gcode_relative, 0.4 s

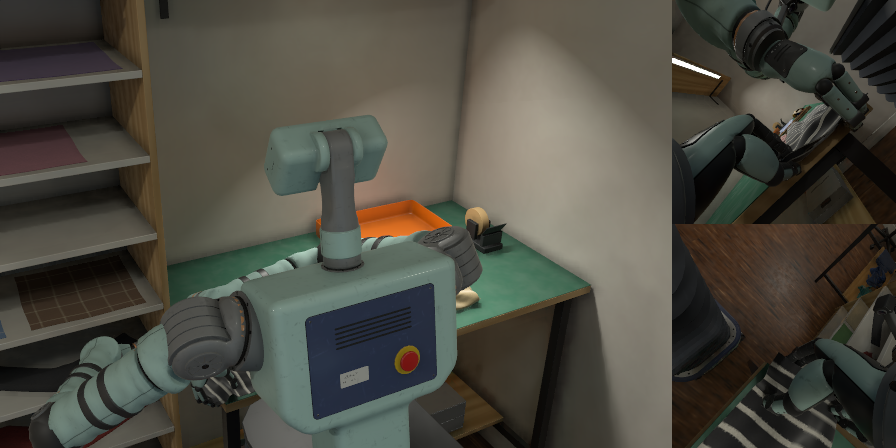R 340 112 7, 0 -57 -82, 1 82 -57, 35, tips 13 15 104, 18 63 105, 4 63 105. L 433 137 13, -1 -62 -79, 0 79 -62, 0, tips 13 -26 104, 17 -38 104, 3 -37 104. Base. Camera -853 535 1013, 78 -44 -44, -48 -88 2

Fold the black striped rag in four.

T1 G91 G1 X-0.1 Y0.7 Z5.5 A0.0 B0.0 C0.0 S35.1
